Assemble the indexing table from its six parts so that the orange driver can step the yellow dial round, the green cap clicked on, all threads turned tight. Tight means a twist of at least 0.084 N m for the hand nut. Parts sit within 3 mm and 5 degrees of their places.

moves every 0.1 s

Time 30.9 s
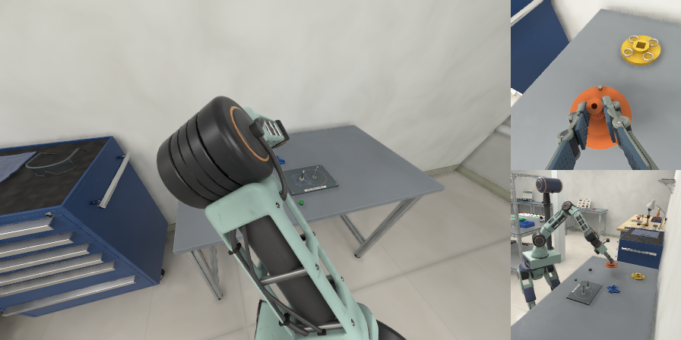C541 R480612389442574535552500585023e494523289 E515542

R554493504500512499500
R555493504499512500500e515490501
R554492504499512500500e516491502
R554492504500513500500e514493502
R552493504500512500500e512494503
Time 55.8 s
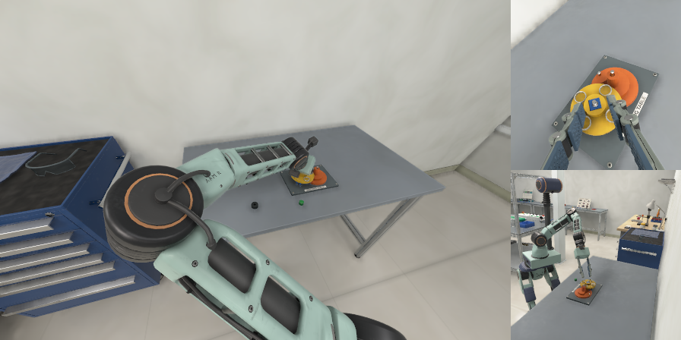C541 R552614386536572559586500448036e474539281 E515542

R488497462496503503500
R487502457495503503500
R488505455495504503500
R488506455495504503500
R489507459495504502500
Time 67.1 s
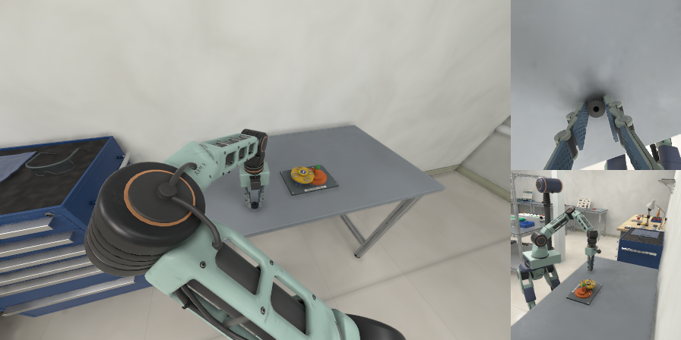C541 R502632357500600500599500513027e476535277 E515542

R500500500500500500496
hold
hold
hold
R500492500
R502483501500499500500
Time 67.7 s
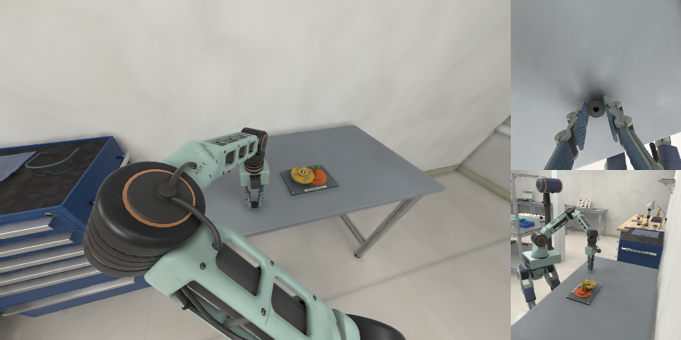C541 R502630357500600500599500514027e476535277 E515542

R508475505500497500500e511487501
R515472510499494500500
R526476518499490500500
R536483524500486500500
R541489527500484500500
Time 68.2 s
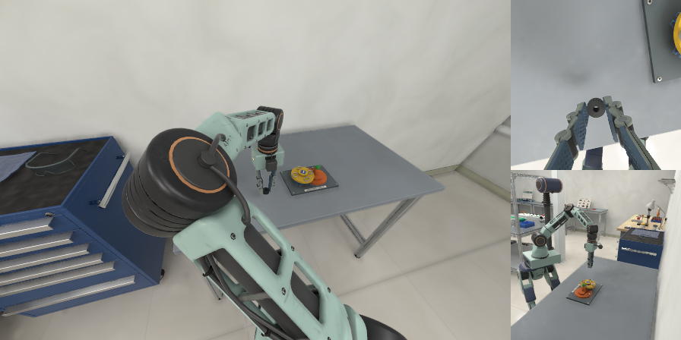C541 R512619364500600500596500528027e484529284 E515542

R541491527500483500500
R542491529501482500500
R543491529501482500500
R543491529500483500500
R543492529500483500500
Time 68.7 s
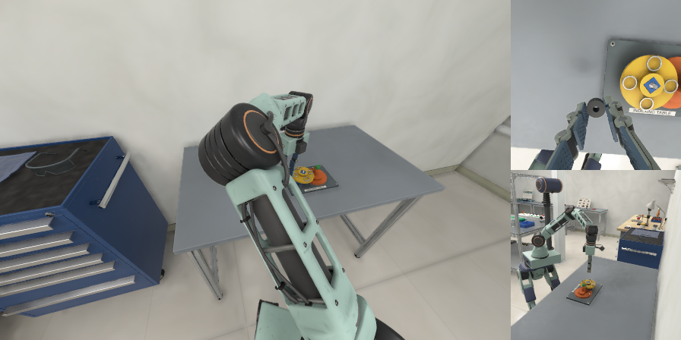C541 R537614382500600499580501560027e499530302 E515542

R542492528501483500500
R539492526501484500500e532505525
R533493522501486499500e529505521
R526496517501489499500
R516503511501494500500
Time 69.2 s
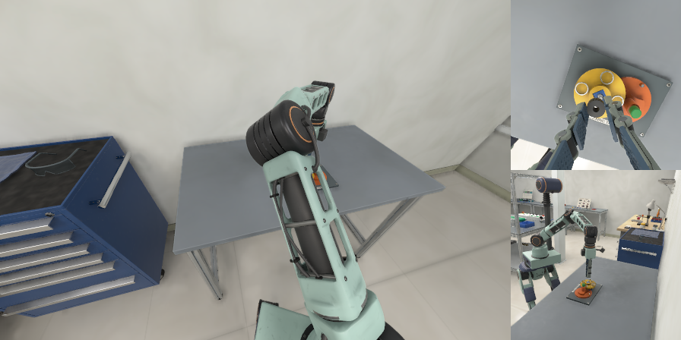C541 R555610394500600500562500579027e514533315 E515542

R507508505500497500500
R502507502
hold
hold
hold
R499503501
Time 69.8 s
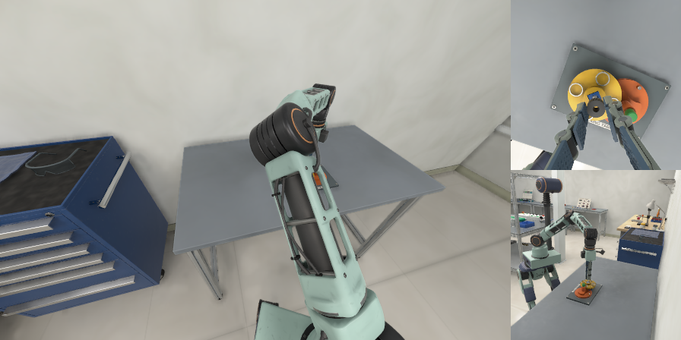C541 R556613395500600500560500580027e516535317 E515542

R498506501
R498507501
R498507500
R499507500
R500506500
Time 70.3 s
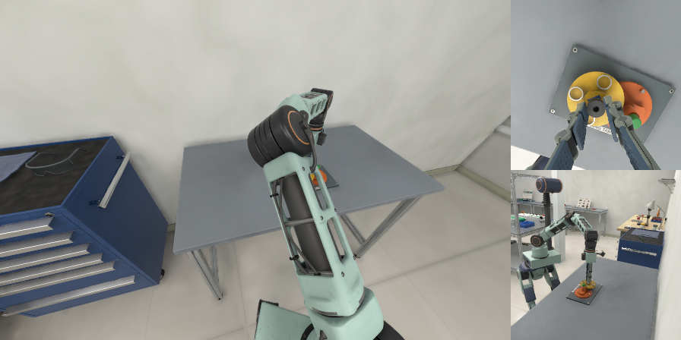C541 R555616395500600500560500580027e515536318 E515542

R500504500
hold
hold
R499500500500511500500
R499500500501525500500
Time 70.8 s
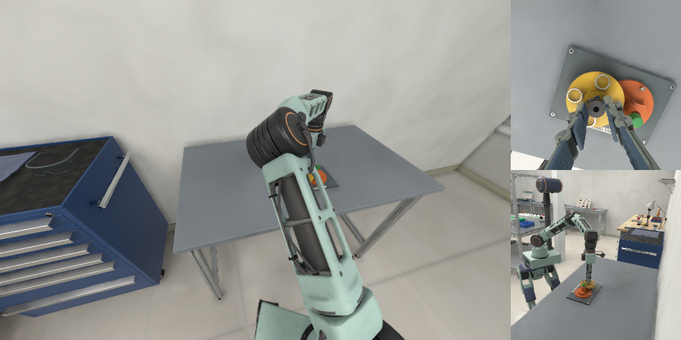C541 R555617395500600500570500572027e514537318 E515542

R499500500501538500500e495505502
R499500500501548500500
R499500499501553500500
R499500499500554500500e492511504
R498500499500554500500
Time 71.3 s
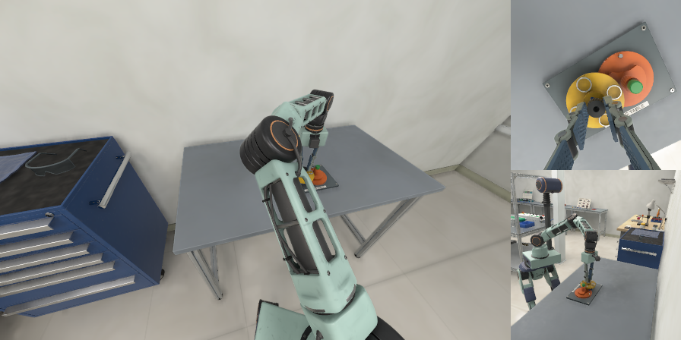C541 R556617395500600500600500500027e510542320 E515542

R498500499500555500500
R498500499500555500500e494511503
R497500499500553500500
R497500499501555501500
R497500499501555501500
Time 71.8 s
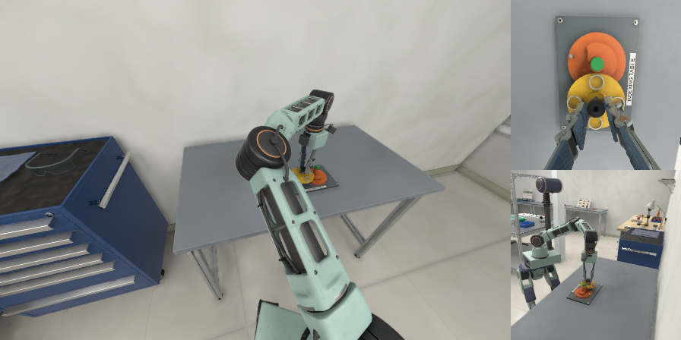C541 R556617395500600500552500415027e507548322 E515542

R496500500501554501500e496509503
R496500500500553501500e497508503
R496500500500553501500e497509503
R496500501501553501500e497509503
R496500501501554500500e497508502
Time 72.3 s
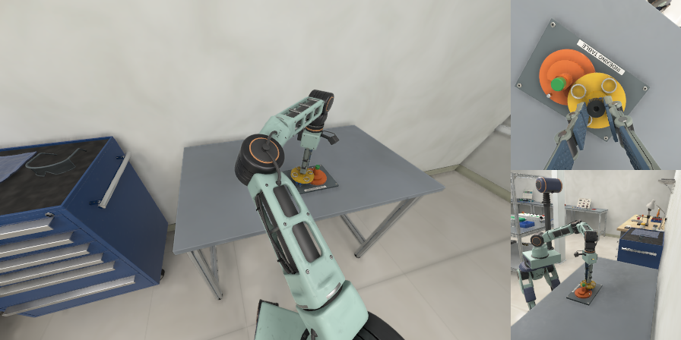C541 R556618395500600500448500415027e505554324 E515542

R496500501501555500500e497509503
R497500501501555501500e497508501
R497500501502553501500e500497499
R497500502502554500500
R497500502501552500500
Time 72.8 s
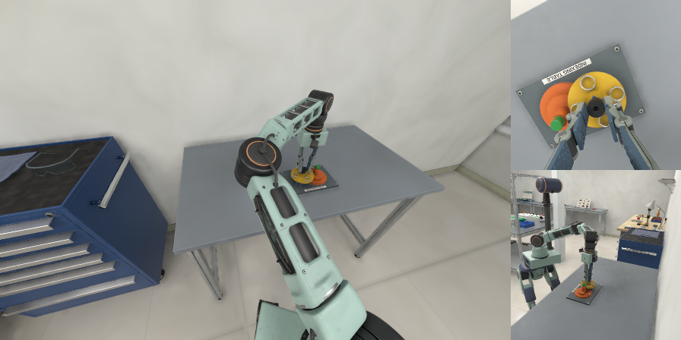C541 R556618395500600499400500499027e504556325 E515542

R497500502501543500500
R498500502501531500500
R498500502501517500500
hold
hold
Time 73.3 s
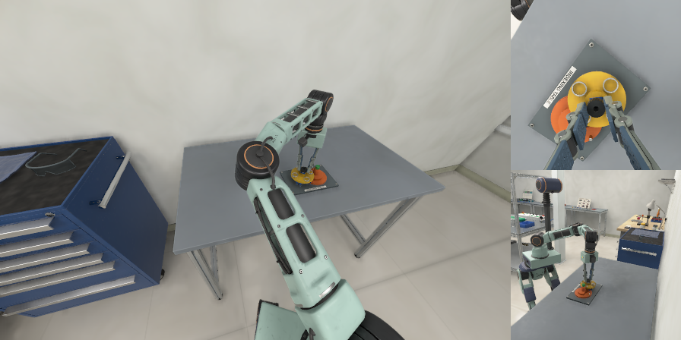C541 R556618395500600499407501537027e504559325 E515542

R500500500500500500500
hold
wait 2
R499500501500488500510
R498500502500475501507
R498500502500460501500
